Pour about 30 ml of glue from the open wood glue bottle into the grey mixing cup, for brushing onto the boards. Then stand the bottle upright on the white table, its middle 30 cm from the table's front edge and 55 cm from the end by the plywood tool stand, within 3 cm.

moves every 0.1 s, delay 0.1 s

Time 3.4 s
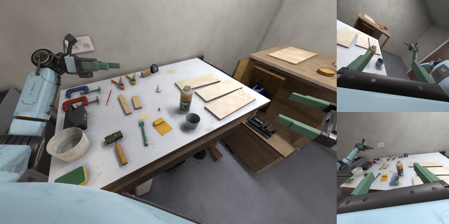C546 R579557308433506574574496567110e599605215 L451551355600507504506459409110e393583287

hold
L504504502
L510509504501500501500
L518515507503499503500
L524520510504499504500
L530526512505499504500
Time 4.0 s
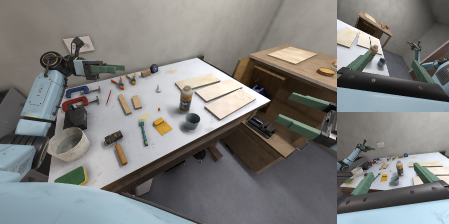C546 R579557308433506574574496567110e599605215 L458557358599510504508463408110e396585289

L534530514505498504500
L536533515506498505500
L536533515506498506500
L536534515507498507500
L536534515507497507500
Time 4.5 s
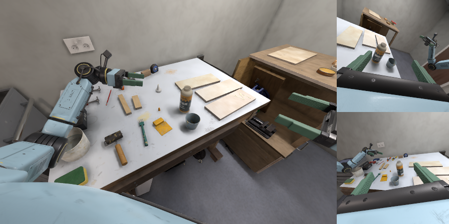C546 R579557309433506574574496567110e599605215 L477574366598519509514475404110e406590293

L536535515507497507500
L536534515508497507500
L535534514509497507500
L533534513509497508500e525508504
L529532511508498508500
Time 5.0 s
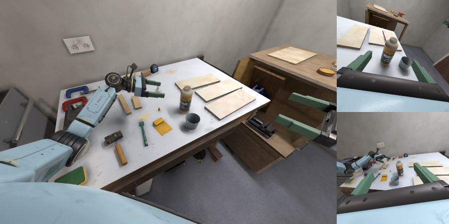C546 R579557308433506574574496567110e599605215 L496592374594529517521492403110e419594296

L525528509507498507500
L519521507505498504500
L514515504502499502500
L508509501
hold
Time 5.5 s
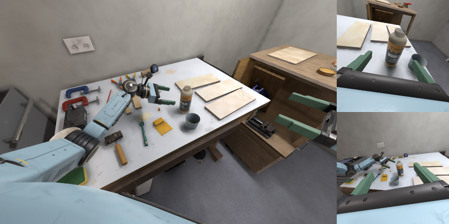C546 R579557309433506574574496567110e599605216 L506602377591534521523500403110e426595297

L500501500
hold
hold
L504499499
L511497497
L519500498
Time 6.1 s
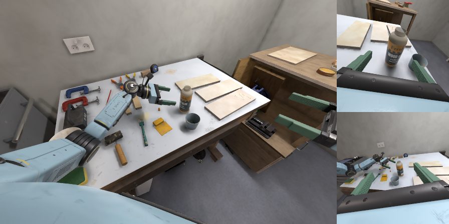C546 R579557309433506574574496567110e599605215 L507602377591534522523500403110e427596297

L525505502
L529509505
L531511507
L530511507
L526509506
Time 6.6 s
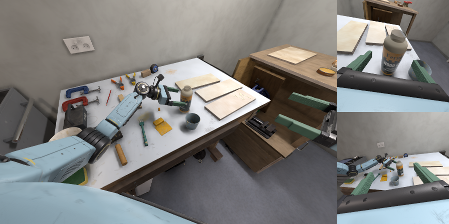C546 R579557308433506574574496567110e599605215 L522606379592534521523500403110e439594300

L520507505
L514506504
L509504502
hold
hold
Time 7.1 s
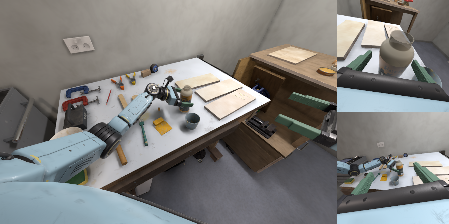C546 R579557309433506574574496567110e599605215 L531609381592534521523500403110e445593302

hold
hold
L500500500500499500460
L500500500500499500460
L500500500500500500460
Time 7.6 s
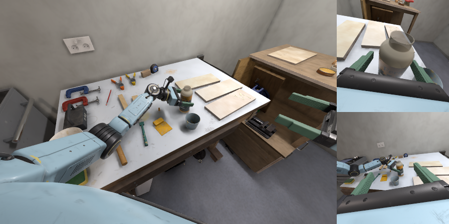C546 R579557308433506574574496567110e599605215 L531609381591534522524500403087e445593302

L500500500500500500460
L500500500500500500460
L500500500500500500460
L500499500500500500490
L500492499500500500490
L500485498501501500490
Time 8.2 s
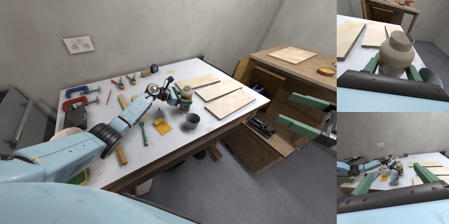C546 R579557309433506574574496567110e599605216 L531609381591534522524500403064e444593302

L501483497505501501500
L501486496510502503500e497502498
L501489495513502505500
L501490493515503505500
L501491492516503505500
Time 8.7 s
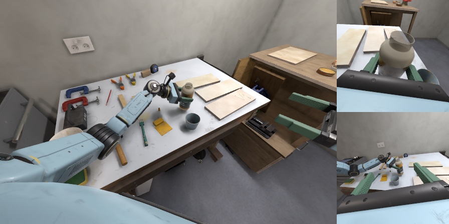C546 R579557309433506574574496567110e599605215 L531602379590536525521516403064e441594301

L501493491516503505500
L502495490516503506500
L502498489516503506500
L502499489516503506500
L501501489516503506500
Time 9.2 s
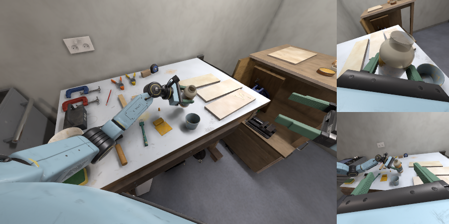C546 R579557309433506574574496567110e599605215 L532600374587537532512546412064e437596298

L501502489516503506500
L502503490516503505500
L501505491516503505500
L501505492516503506500
L501505494514503505500
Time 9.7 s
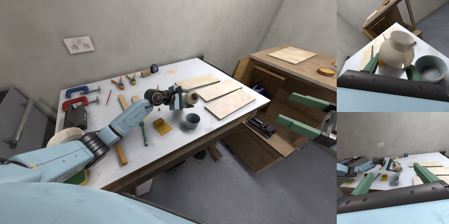C546 R579557309433506574574496567110e599605215 L532602369585536538502571430064e433599295

L501504495511502504500
L500503497509502503500
L500502498507501503500
hold
L500500499501500500500
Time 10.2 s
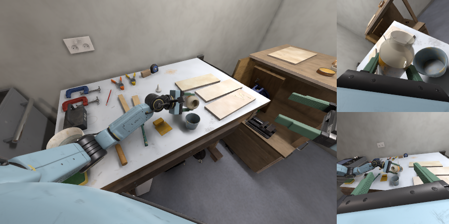C546 R579557309433506574574496567110e599605215 L532604367584535542495582443064e431599294

hold
hold
hold
hold
hold
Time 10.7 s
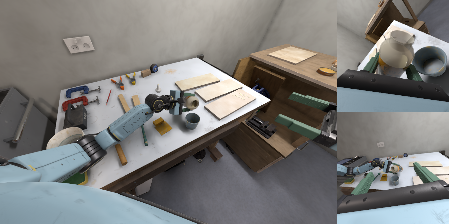C546 R579557309433506574574496567110e599605215 L532604367584534542495582443064e431599293

L500500500501500500500
hold
hold
L500499501503501502500
L500500501507503503500
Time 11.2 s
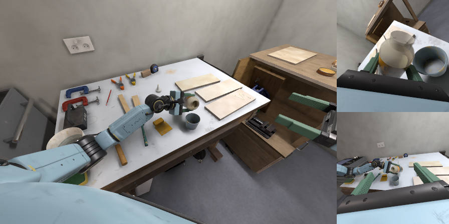C546 R579557309433506574574496567110e599605215 L533604367584534542495582444064e431599294

L500500502510504505500
L501501502511504506500
L502500502513505506500e499497504
L502500501514506507500
L501500500514506507500
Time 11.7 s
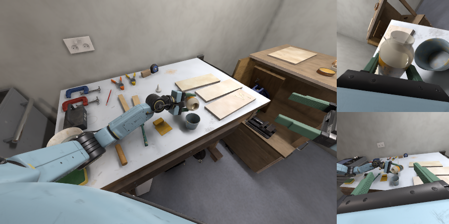C546 R579557308433506574574496567110e599605215 L533605368584534542482591462064e430597296

L501500500514506507500
L502501499513505506500
L503500499512505506500
L502499500510504505500
L501499500507503504500
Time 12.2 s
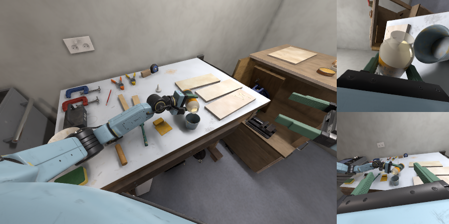C546 R579557308433506574574496567110e599604215 L534605368584534542468594487064e428594299

hold
hold
L500499499501500500500
hold
hold
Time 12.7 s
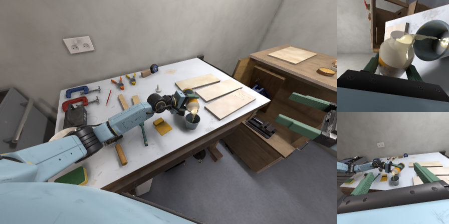C546 R579557309433506574574496567110e599604215 L535605368584535542466594492064e428594299

hold
hold
hold
hold
hold
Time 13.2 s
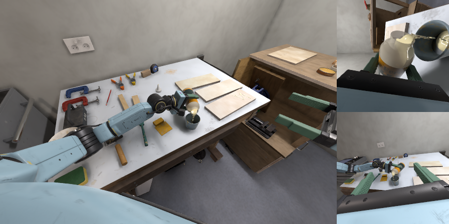C546 R579557309433506574574496567110e599604215 L535605368584534542466594492064e428594299

hold
hold
hold
hold
hold
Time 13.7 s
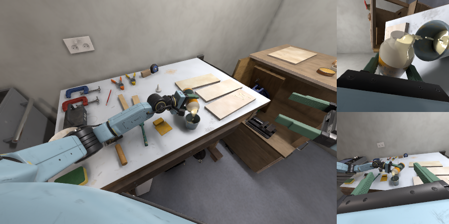C546 R579557309433506574574496567110e599604215 L535605368584534542466594492064e428594299

hold
hold
hold
hold
hold
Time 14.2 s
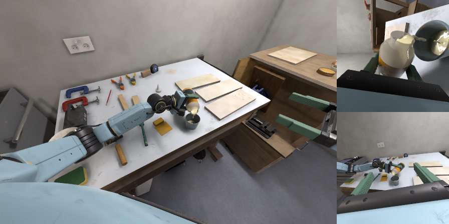C546 R579557309433506574574496567110e599604215 L535605368584534542466594492064e428594299

hold
hold
hold
hold
hold
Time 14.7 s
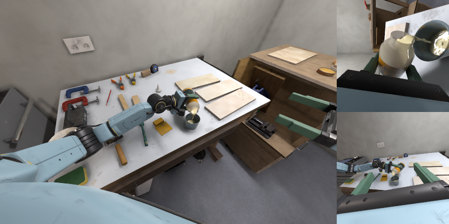C546 R579557309433506574574496567110e599604215 L535605368584534542466594492064e428594299

hold
hold
hold
hold
hold
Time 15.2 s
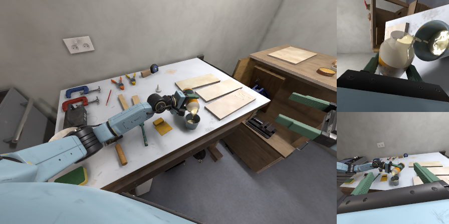C546 R579557309433506574574496567110e599604215 L535605368584534542466594492064e428594299

hold
hold
hold
hold
L499499501494498497500
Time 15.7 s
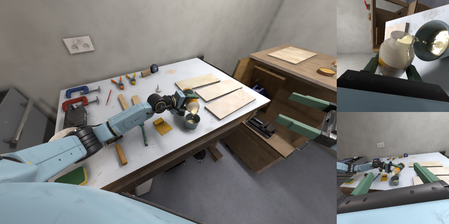C546 R579557309433506574574496567110e599604215 L535605368584534542466594492064e428594299

L497499501488495494500
L497500501486494492500
L497499500485494492500
L497498500485493492500
L498498498485493492500
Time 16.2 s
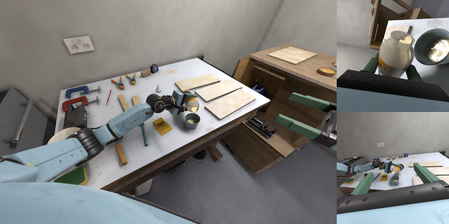C546 R579557309433506574574496567110e599604215 L533604368584534542478592468064e429597296

L499498498486494493500
L499497498488495494500
L499498498490496495500
L499499498493497496500
L499499499496498497500
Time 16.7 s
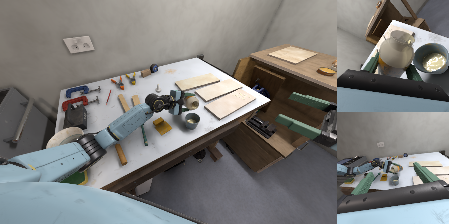C546 R579557308433506574574496567110e599604215 L532604367584535542493583445064e431599293

hold
hold
hold
hold
L499498503498498499500
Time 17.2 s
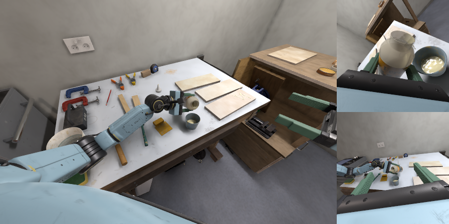C546 R579557308433506574574496567110e599604215 L532604367584534542495582443064e431600293

L498496507494497497500
L497495511491495495500
L496494515489494493500
L495495517488493492500
L494494520487492492500
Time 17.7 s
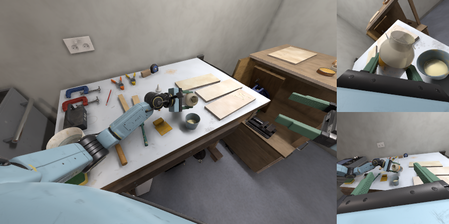C546 R579557308433506574574496567110e599604215 L531602372584533543507572431064e434599294

L494494522486492492500
L494495523486492492500
L493497523487492493500
L493497523487492493500
L493498523486492492500
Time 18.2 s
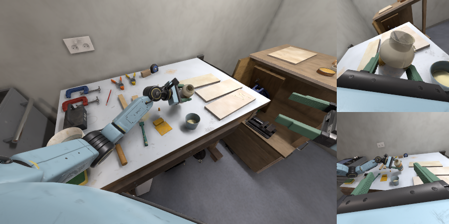C546 R579557308433506574574496567110e599604215 L528600384582533547527550418064e439596298

L493500523486492492500e513494507
L493501523487492492500
L493502522487491492500
L493503521486491492500
L494505519486492492500
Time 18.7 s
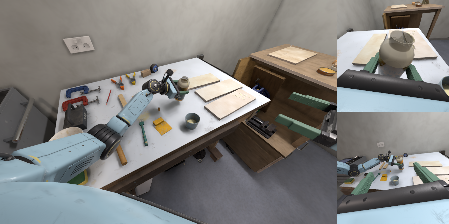C546 R579557309433506574574496567110e599605215 L524600396580533550545522413064e446592303

L494508519488493493500
L494512517490494494500
L495514514494496496500
L496515509497498499500
L498512505
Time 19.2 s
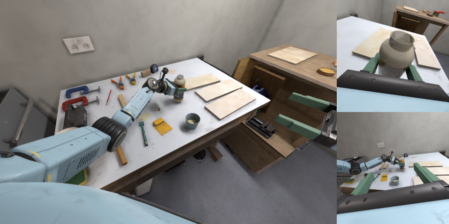C546 R579557309433506574574496567110e599605215 L522606405579534551554500416064e450588307

L499508502
hold
hold
hold
L500502500500500500540
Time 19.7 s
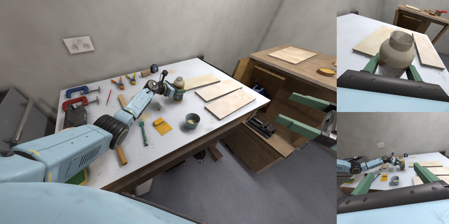C546 R579557309433506574574496567110e599605216 L521609406579534552555500416064e451587307

L500502500500500500540
L500501500500500500539
hold
hold
hold
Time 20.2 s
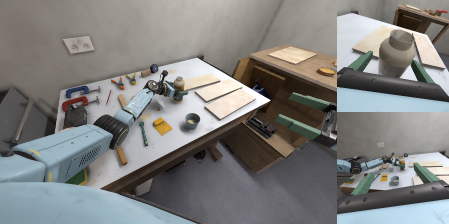C546 R579557308433506574574496567110e599605215 L521609406579534552555500416110e451587307

hold
L495497496
L489494492
L481490487
L477486484500501500500
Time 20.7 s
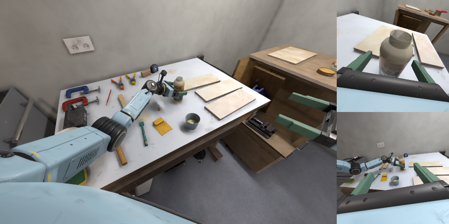C546 R578557308433506574574496567110e598605215 L518608403579534552555500416110e445591304

L474482482e473514486
L472478481e473512485
L474477482
L479477485
L485481490
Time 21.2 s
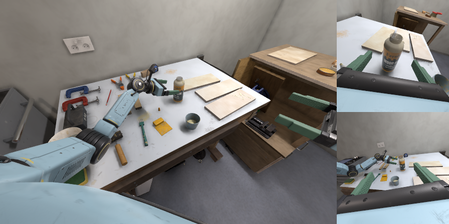C546 R579557308433506574574496567110e599604215 L504597394578534552555500416110e431596297

L489485493
L493491496
L497496498
L500499500
hold
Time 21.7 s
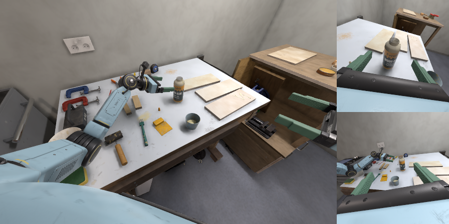C546 R579557309433506574574496567110e599605216 L499592391579534551555500416110e428596297

hold
hold
hold
hold
hold
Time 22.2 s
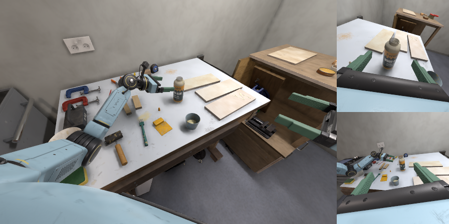C546 R579557309433506574574496567110e599605215 L499592391579534551555500416110e428596297

hold
hold
hold
hold
hold
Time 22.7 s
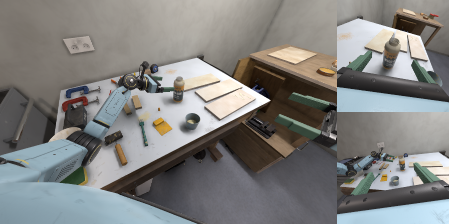C546 R579557309433506574574496567110e599605215 L499592391579534551555500416110e428596297

hold
hold
hold
hold
hold
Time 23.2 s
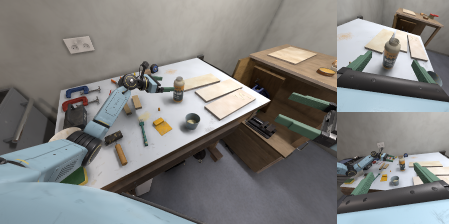C546 R579557309433506574574496567110e599605215 L499592391579534551555500416110e428596297

done
